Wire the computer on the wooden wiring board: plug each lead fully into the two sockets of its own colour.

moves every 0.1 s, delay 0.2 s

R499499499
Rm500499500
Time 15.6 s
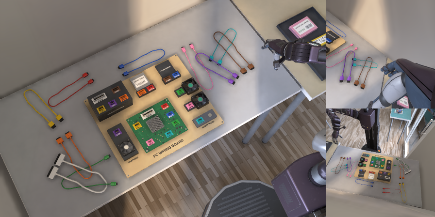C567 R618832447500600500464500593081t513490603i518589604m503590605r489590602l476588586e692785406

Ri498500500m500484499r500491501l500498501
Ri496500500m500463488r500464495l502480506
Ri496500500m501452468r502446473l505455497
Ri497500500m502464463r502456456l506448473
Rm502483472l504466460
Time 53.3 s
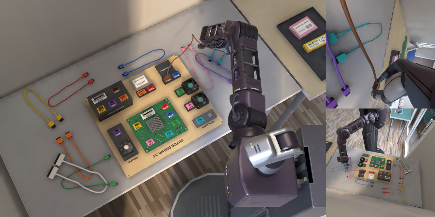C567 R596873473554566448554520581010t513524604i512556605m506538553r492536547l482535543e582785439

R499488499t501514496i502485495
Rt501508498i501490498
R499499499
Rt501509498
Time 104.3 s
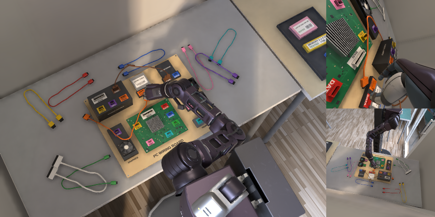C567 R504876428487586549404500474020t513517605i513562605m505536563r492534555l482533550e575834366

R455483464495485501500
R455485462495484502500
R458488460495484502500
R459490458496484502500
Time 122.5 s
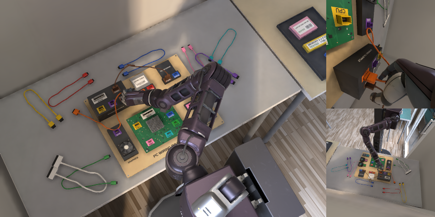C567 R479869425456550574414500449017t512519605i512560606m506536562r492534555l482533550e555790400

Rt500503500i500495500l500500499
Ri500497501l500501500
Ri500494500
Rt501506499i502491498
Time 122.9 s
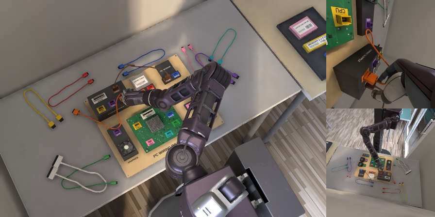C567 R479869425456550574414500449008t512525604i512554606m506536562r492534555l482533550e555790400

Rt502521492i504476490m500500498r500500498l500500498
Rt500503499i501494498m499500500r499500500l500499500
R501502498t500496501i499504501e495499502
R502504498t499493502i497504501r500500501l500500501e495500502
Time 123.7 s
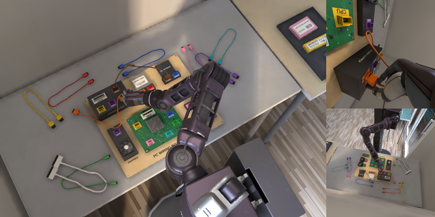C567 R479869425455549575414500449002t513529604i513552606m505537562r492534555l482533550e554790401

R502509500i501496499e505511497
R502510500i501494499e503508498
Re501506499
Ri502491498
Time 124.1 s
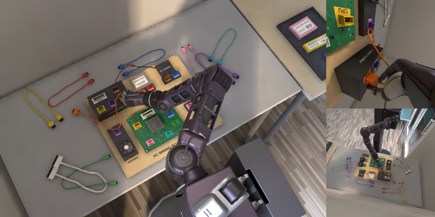C567 R479870425455549575414499449006t513528605i512556607m505537562r492534555l482533550e556793400

Ri502489498
Ri502488497
Ri502488497
Ri503487497
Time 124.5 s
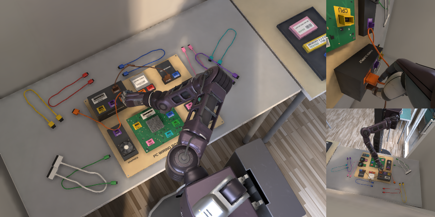C567 R478870425454548575414498449006t513528605i512556606m505537562r492534555l482533550e557794399

R503506500t500492500i502495497
R502502500500500499500
R503497497500500500500i502496497e497492502
R507489488i502495497e494479504
R511479481i501495498
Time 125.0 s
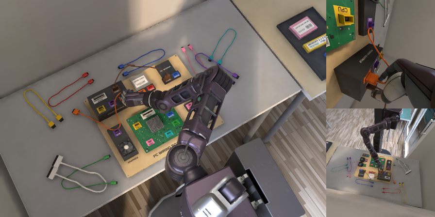C567 R478870425454548575414498449014t513521605i513558605m505537562r492534555l482533550e556793399

R512465480i500497499e486452504
R508460485501500500500i499504502e477445504
R502467492i499505502e478456501
R498477497e485472499
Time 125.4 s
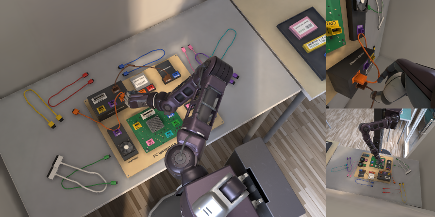C567 R483860419455549575414499449012t513520605i514553603m505536562r492534555l482533550e555781400

Ri499502501
hold
R500499498
hold
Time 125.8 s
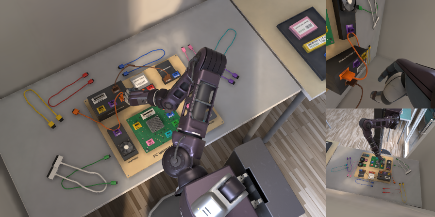C567 R483852418455548575414499449015t513520605i513558605m505536562r492534555l482533550e548767400

hold
R485503497500499500500t500497500i500503500e479502506
R471506493500497501500e468507509
R460506483502489503500
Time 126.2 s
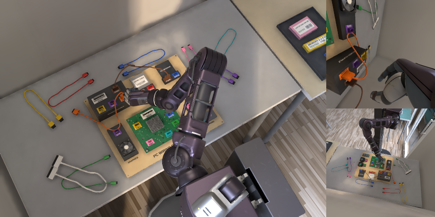C567 R483852418455548575414499449015t513520605i513559606m505536562r492534555l482533550e548767400

R456503474503480506500
R460500467504475507500
R466501464503473507500
R472501462503472506500
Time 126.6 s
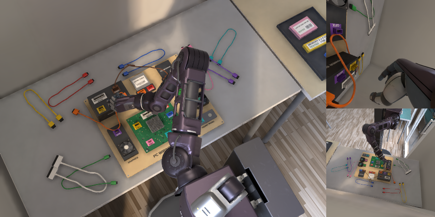C567 R465854410438543565426495432019t513517605i513561606m505536562r492534555l482533550e536771404

R477501461503471505500
R483501460503471504500
R489502461503472504500
R494503462503472503500
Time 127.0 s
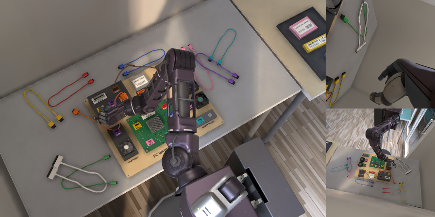C567 R454854393413535536459494409019t513517605i513562606m505536562r492534555l482533550e526775405

R499503462504471502500
R503504464504471501500
R507505467505472501500
R510506470506472500500
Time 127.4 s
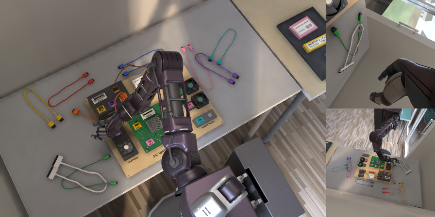C567 R452855375405530495505499400019t513517605i513562606m505536562r492534555l482533550e514777404

R513507474506472499500
R515507478507472498500
R517507481508472499500
R518506485509473498500
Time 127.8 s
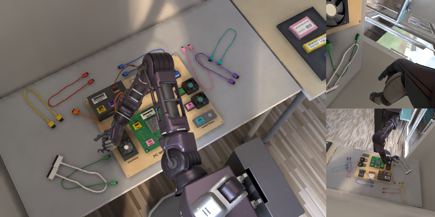C567 R458858363414533461543507410019t513517605i513562606m505536562r492534555l482533550e508777403

R519505490510473498500
R519503496511473498500
R518501500512473498500
R516500504513474498500
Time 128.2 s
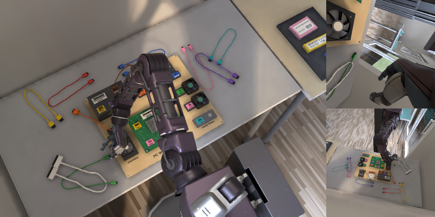C567 R466861358435542436574517435019t513517605i513562606m505536562r492534555l482533550e504776402

R515501508514475498500
R512501513515476498500
R509501517516476499500
R505501521517477500500
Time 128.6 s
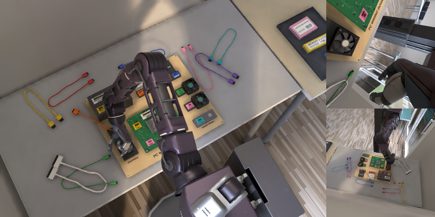C567 R473861362462557427592524470019t513517605i513562606m505536562r492534555l482533550e502772401

R501501524518477500500
R497500528519478501500e495498498
R493500529520479502500e496500499
R487501531520479504500
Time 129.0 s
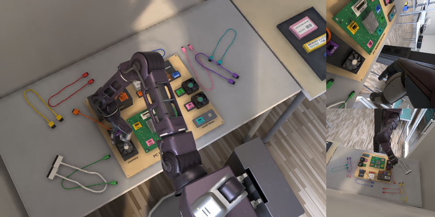C567 R475862371482572433596527504019t513517605i513562606m505536562r492534555l482533550e501770399

R483502532520480504500
R478502532521481505500
R474502532521481506500
R470503531521481507500
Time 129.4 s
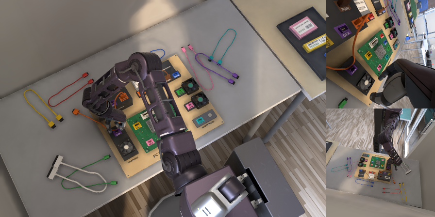C567 R468863387496590456587525543019t513517605i513562606m505536562r492534555l482533550e497771398

R466505530521482508500
R463508528521482509500
R460510525521482510500
R457514522521483511500
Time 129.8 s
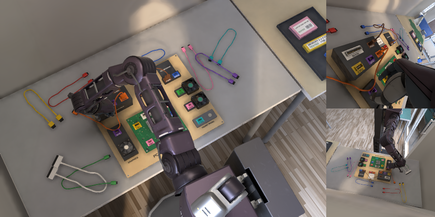C567 R454865401493598483569517570019t513517605i513562606m505536562r492534555l482533550e493777398

R457519519520484512500
R461526514518485511500
R468532509514487510500
R482532504509492506500
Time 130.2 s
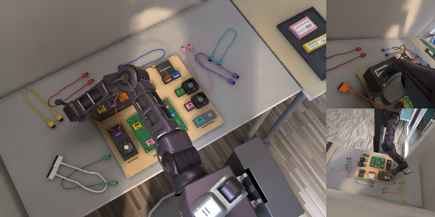C567 R436873410479598507550504587019t513517605i513562606m505536562r492534555l482533550e488791395

R495527500
R501517498
hold
hold
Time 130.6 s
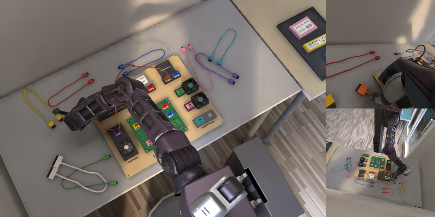C567 R431883412474596513544499590019t513517605i513562606m505536562r492534555l482533550e486801393

hold
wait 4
R495504501
R490510504
R486517505499500499500
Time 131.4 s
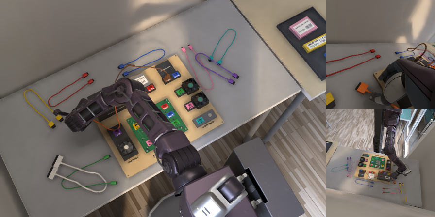C567 R431884412474596513543499590019t513517605i513562606m505536562r492534555l482533550e485803392

R487520505
R492518503500500499500
R498514500
R501507499
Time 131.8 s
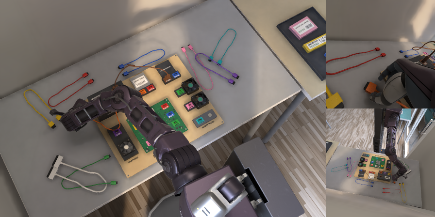C567 R426890414475596512544500590019t513517605i513562606m505536562r492534555l482533550e483810388

R501502499
R501500499
hold
Rt500506500i500493500
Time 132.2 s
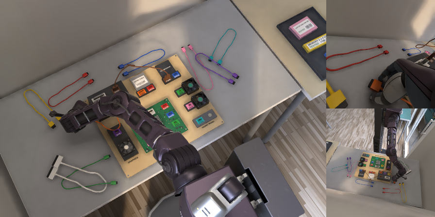C567 R426894414475596512543500590019t513517605i513562606m505536562r492534555l482533550e482814385

hold
Rt500506500i500493500
Rt499506500i500493500
Rt499502499i500497499
Rt500506498i501493498
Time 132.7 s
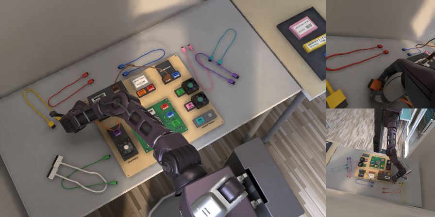C567 R426894414475596512543500590013t513521605i513556606m505536562r492534555l482533550e482814385

Rt501511497i502489496m500500498r500500498l501500498
Rt501514496i502487496
Rt500512497i501490497m501500497r500500497
Rt500508498i500494498m500500497l501500498
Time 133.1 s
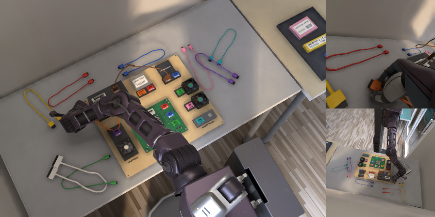C567 R426894414475596512543500590011t513521605i513554605m505536562r492534555l482533550e482814385

Rt500506499i500495499r500500498l500500498
Rm500500497r500500498l500500498
hold
R500499500t500505499r500501499l500501499
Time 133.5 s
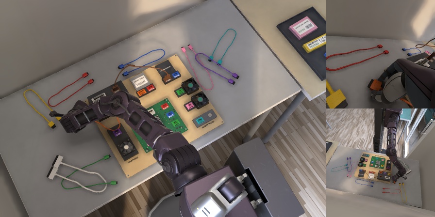C567 R426894414475596512543500590011t513522604i513554606m505537557r492533551l482533546e482814385

R495497500501500502500i501495499
R490496501502500505500m500500501
R486498502503500507500
R485502503505500509500
R491503501506500513500
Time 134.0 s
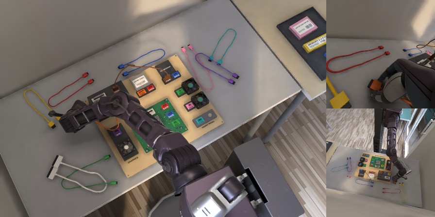C567 R423894415471595514543500590011t513521604i513554606m505537557r492534550l482534545e481815384

R499502499508500516500
R503501499508500517500
R503501499508500516500
R502501499506500513500
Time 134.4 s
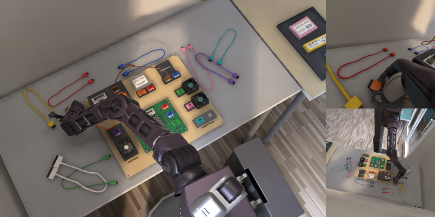C567 R419894416457588521544500590011t513522604i513554606m505537557r492534550l482534545e482816384

R502501498504500509500
R501500498502500505500
hold
hold
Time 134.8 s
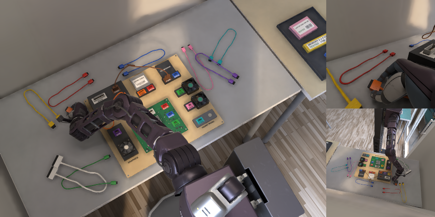C567 R419894416440575529544500590011t513522604i513554606m505537557r492534550l482534545e484818385

hold
Rt501508498i501491497
Rt501510498i501490497m500501498r499501499l500500499
Rm500500498r500501498
Rm500500498l500501498
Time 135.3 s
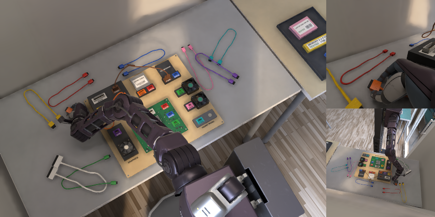C567 R419894416440574529544500590011t513522604i513554605m505537557r492534550l482534545e484818385

Rm500500498r500501498
hold
R501497499m500501498r499501498
R501487499
R501475500
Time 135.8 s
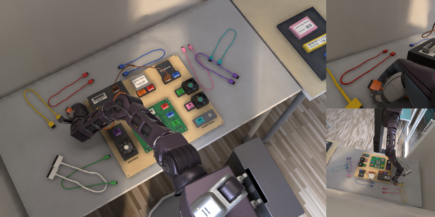C567 R419894416440575529544500590011t513522605i513554605m506537554r492536548l482535543e484818385

R501461500
R500452499
R500449499t501513497i502488497
R500450499t501515496i502486496
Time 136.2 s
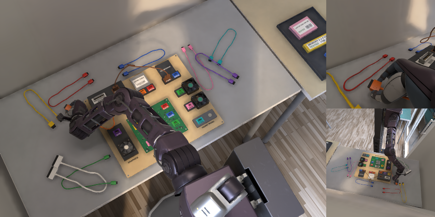C567 R419883416440574529544500590011t513522605i513554605m506538553r491536547l482535543e486806391

R500459499t502517495i503484494
R500471500t502518494i503482493
R500486499t502516495i503484494
R500495499t501510497i501491497l500500499
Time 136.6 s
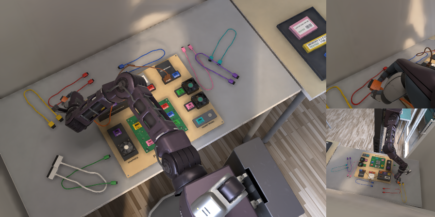C567 R419866416440574529544500590011t513522604i513554606m506538553r491536547l482535543e487794395

hold
Rt500510498
B500500499
B502500492
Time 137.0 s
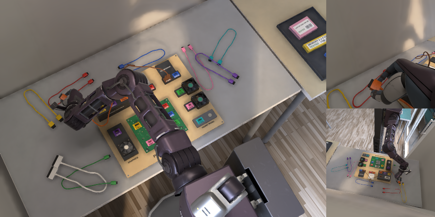C567 R419862416440575529544500590011t514522604i513554605m506538553r491536547l481535542e488792395

B504501477
B508502460
B510503447
B513503438
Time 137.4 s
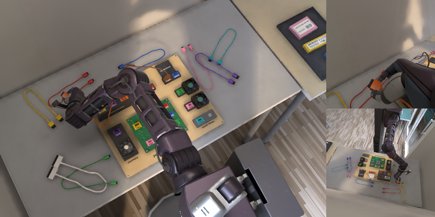C567 R423862421441575531548500588011t513522605i513554605m506538553r491536547l481535542e492792398

B514504432
B514504428
B513503431
B512503439
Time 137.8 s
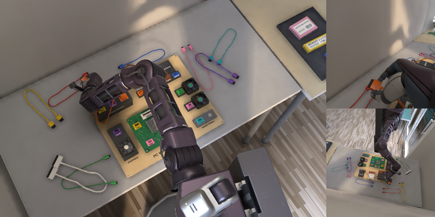C567 R441862438447574540561500579011t513522605i513554605m506538553r491536547l481535542e504792404

B510502449
B507502462
Rt500512497i502489497 B504501478
Rt500510497i502490497
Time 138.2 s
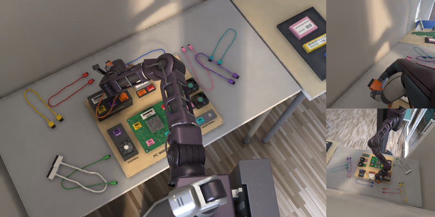C567 R466862455456574550576500566011t514522605i513554605m506538553r491536547l481535542e522792410

hold
hold
hold
hold
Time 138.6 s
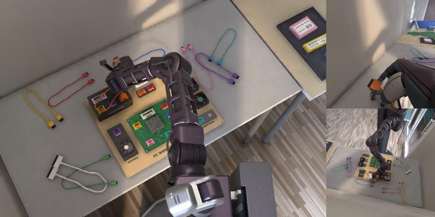C567 R470862457457574551577500564011t514521604i513553605m506538553r491536547l481535542e524792410

hold
hold
R500484499
R501469499499500501500
R502458499492502508500t500512497i501489497
